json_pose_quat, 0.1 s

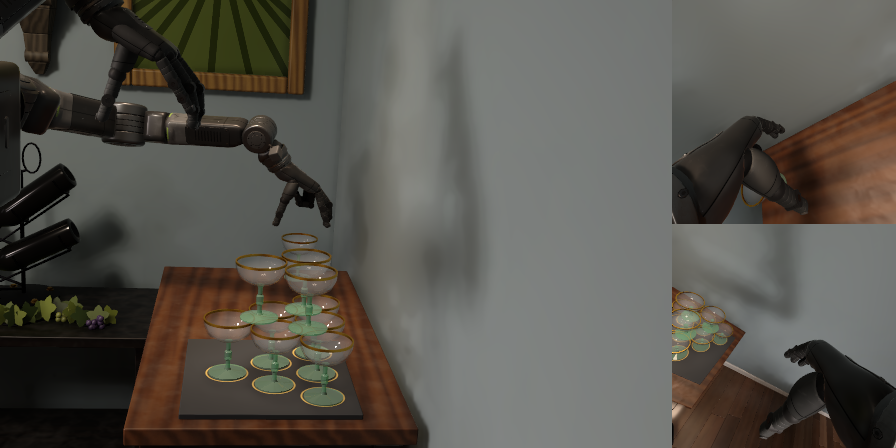R 373 -290 501, 0 0 -100, 100 0 0, 96, tips 15 -12 123, 21 106 124, 4 106 125, -13 107 122, -28 104 102. L 591 472 183, -1 -1 -100, -98 -21 1, 96, tips 15 12 123, 24 -105 124, 6 -106 125, -10 -40 66, -21 -39 60. Camera 559 -1388 641, 6 97 -24, 100 -4 6
{"right": {"position": [0.373, -0.290, 0.501], "rotation": [0.001, 0.707, 0.707, -0.001], "gripper": 0.096, "thumb": [0.015, -0.012, 0.123], "index": [0.021, 0.106, 0.124], "middle": [0.004, 0.106, 0.125], "ring": [-0.013, 0.107, 0.122], "little": [-0.028, 0.104, 0.102]}, "left": {"position": [0.591, 0.472, 0.183], "rotation": [0.004, 0.778, -0.629, -0.001], "gripper": 0.096, "thumb": [0.015, 0.012, 0.123], "index": [0.024, -0.105, 0.124], "middle": [0.006, -0.106, 0.125], "ring": [-0.010, -0.040, 0.066], "little": [-0.021, -0.039, 0.060]}}

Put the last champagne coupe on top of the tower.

{"left": {"position": [0.590, 0.530, 0.169], "rotation": [0.002, 0.809, -0.587, -0.004], "index": [0.024, -0.106, 0.124], "ring": [-0.010, -0.040, 0.065]}}
